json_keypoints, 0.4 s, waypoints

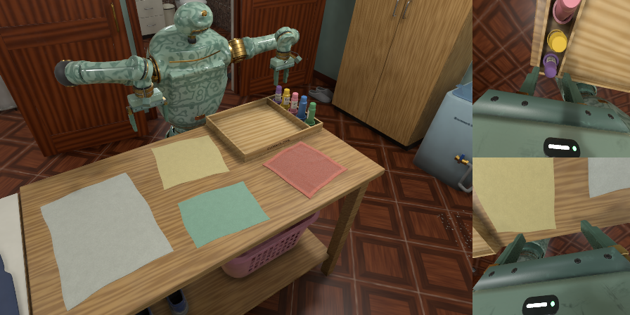R 436 -324 180, -1 0 -100, 0 -100 0, 110. L 364 354 143, 1 0 -100, 1 -100 0, 46. Base. Camera 1393 -556 795, -65 41 -64, 53 85 0
{"right": {"points": [437.1, -324.9, 300.4, 435.9, -259.5, 180.6, 436.0, -389.5, 180.1]}, "left": {"points": [362.0, 353.4, 263.1, 363.8, 320.9, 143.0, 363.3, 386.8, 143.3]}, "base": [0.0, 0.0, 0.000]}

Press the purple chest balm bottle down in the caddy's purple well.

{"right": {"points": [436.5, -325.2, 299.6, 436.3, -260.3, 179.6, 436.3, -390.3, 179.6]}, "left": {"points": [357.9, 354.0, 231.3, 357.9, 321.1, 111.3, 357.8, 387.0, 111.3]}, "base": [-0.2, 0.0, 0.000]}
